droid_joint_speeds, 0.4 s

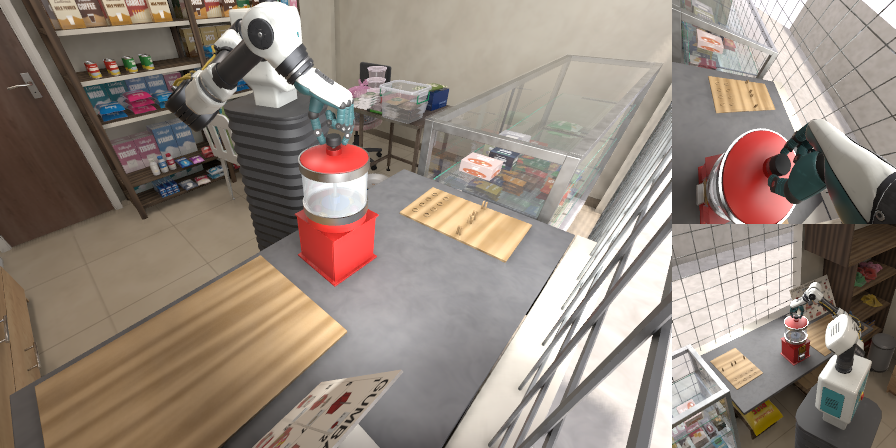R joints 31 69 102 81 -87 -9, 463 -472 339, 2 -2 -100, 92 40 1, 20, tips 17 22 124, 15 69 126, 7 45 70, -10 42 62, -22 41 56. Torso joints 432. Base. Camera 744 -1013 584, -37 70 -61, 89 45 -3

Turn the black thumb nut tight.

[0.00, 0.00, 0.00, 0.00, 0.00, 0.00, 0.91, -0.049, 0.024, 0.000, 0.047, -0.023, 0.000, 0.000, 0.000, 0.000, 0.000, 0.000, 0.000, 0.000, 0.000, 0.000, 0.000, 0.000, 0.000, 0.000]
